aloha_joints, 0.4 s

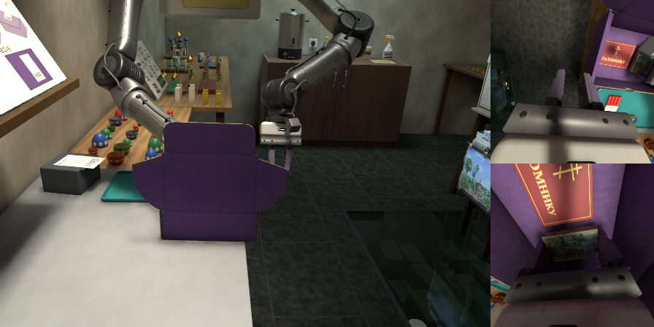R joints 34 15 -48 56 35 -75 -44, 545 -184 847, 0 0 -100, 95 -32 0, 74. L joints 62 18 -98 79 48 -58 57, 561 33 959, 33 -11 -94, -32 -95 0, 26. Torso joints 564. Base. Camera 1389 -351 1340, -87 31 -38, 32 95 4
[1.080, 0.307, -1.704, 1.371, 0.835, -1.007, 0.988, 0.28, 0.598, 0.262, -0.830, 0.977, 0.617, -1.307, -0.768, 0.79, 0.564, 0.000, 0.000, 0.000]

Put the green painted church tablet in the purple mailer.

[1.080, 0.308, -1.704, 1.371, 0.835, -1.007, 0.988, 0.28, 0.601, 0.245, -0.832, 0.927, 0.614, -1.275, -0.783, 0.95, 0.564, 0.000, 0.000, 0.000]
